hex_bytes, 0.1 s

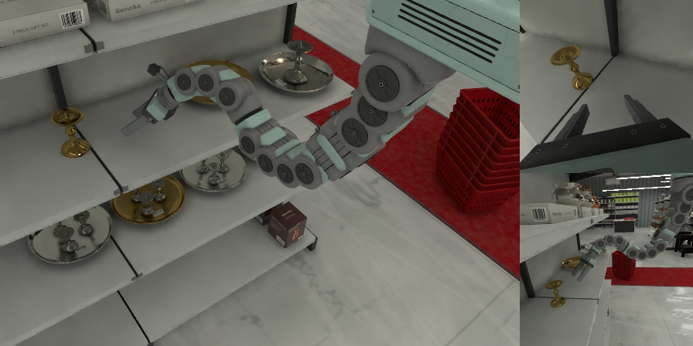R -299 812 1041, -71 69 13, 18 0 98, 77. Base. Camera 882, 5 69 73, 100 -8 0

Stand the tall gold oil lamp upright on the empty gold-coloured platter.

88C7598A98638087C54D0800800800
